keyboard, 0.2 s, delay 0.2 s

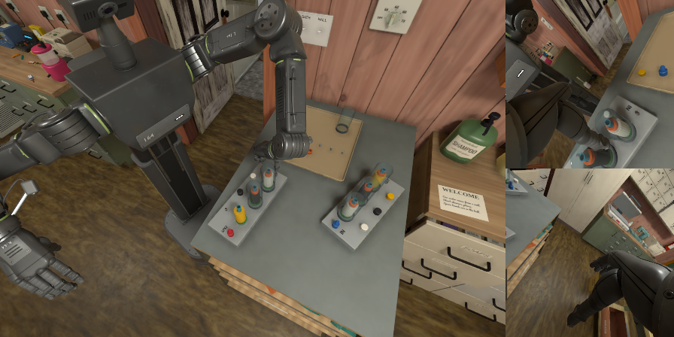R -403 478 110, 0 100 0, 75 0 -67, 81, tips 13 -10 103, 18 89 104, 3 90 105, -11 90 102, -24 88 86. L 26 601 453, 0 100 -1, 62 -1 -78, 68, tips 14 1 105, 20 -80 106, 5 -79 105, -8 -35 53, -19 -34 48. Base. Camera 1651, -3 81 58, 100 4 0

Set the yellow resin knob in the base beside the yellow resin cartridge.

L> f1 w1 q1 x2 ring 0 0 1 little 1 0 1
